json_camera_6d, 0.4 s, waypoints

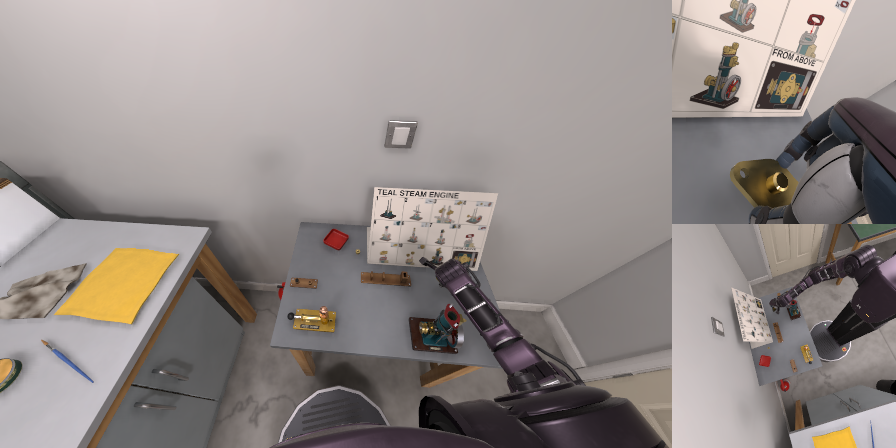R 367 188 743, 2 65 76, 80 -47 37, 21, tips 13 15 104, 13 61 105, 5 37 52, -9 36 47, -18 35 42. Base. Camera 769, 0 -66 -75
{"arm": {"position": [0.367, 0.188, 0.743], "rotation": [-0.599, -0.599, 0.531, 0.801, -0.468, 0.374], "gripper": 0.021, "thumb": [0.013, 0.015, 0.104], "index": [0.013, 0.061, 0.105], "middle": [0.005, 0.037, 0.052], "ring": [-0.009, 0.036, 0.047], "little": [-0.018, 0.035, 0.042]}, "base": [0.000, 0.000, 0.000]}

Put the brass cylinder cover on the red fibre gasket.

{"arm": {"position": [0.356, 0.182, 0.697], "rotation": [-0.887, -0.347, 0.305, 0.462, -0.684, 0.565], "gripper": 0.007, "thumb": [0.014, 0.030, 0.101], "index": [0.015, 0.047, 0.102], "middle": [0.005, 0.037, 0.052], "ring": [-0.009, 0.036, 0.046], "little": [-0.018, 0.035, 0.042]}, "base": [0.000, 0.000, 0.000]}
